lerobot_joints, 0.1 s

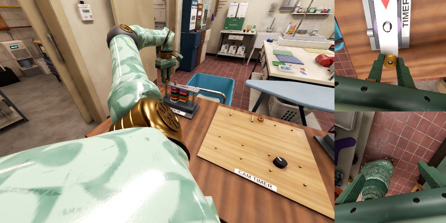R joints 115 60 -95 114 -118 116 -165, 444 -281 175, 0 0 -100, 0 -100 0, 110. L joints 51 116 -65 62 -94 100 -137, 170 771 168, -1 -1 -100, -82 -57 1, 27. Torso joints 288. Base. Head 83 38. Camera 96 85 476, 9 78 -62, 99 -12 0
{"right_j1.pos": 115.1, "right_j2.pos": 60.0, "right_j3.pos": -94.9, "right_j4.pos": 114.2, "right_j5.pos": -118.1, "right_j6.pos": 116.4, "right_j7.pos": -164.5, "right_grip.pos": 100, "left_j1.pos": 50.8, "left_j2.pos": 116.3, "left_j3.pos": -64.7, "left_j4.pos": 62.0, "left_j5.pos": -94.0, "left_j6.pos": 100.1, "left_j7.pos": -137.1, "left_grip.pos": 24, "t1.pos": 288.3, "forward.pos": 0.0, "left.pos": 0.0, "turn_left.pos": 0.0, "pan.pos": 83.2, "tilt.pos": 38.4}

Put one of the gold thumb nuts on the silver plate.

{"right_j1.pos": 115.1, "right_j2.pos": 59.9, "right_j3.pos": -94.9, "right_j4.pos": 114.2, "right_j5.pos": -118.1, "right_j6.pos": 116.4, "right_j7.pos": -164.5, "right_grip.pos": 100, "left_j1.pos": 50.0, "left_j2.pos": 116.0, "left_j3.pos": -64.9, "left_j4.pos": 61.2, "left_j5.pos": -92.8, "left_j6.pos": 99.9, "left_j7.pos": -153.3, "left_grip.pos": 15, "t1.pos": 288.2, "forward.pos": 0.1, "left.pos": -0.1, "turn_left.pos": 0.0, "pan.pos": 83.1, "tilt.pos": 38.4}
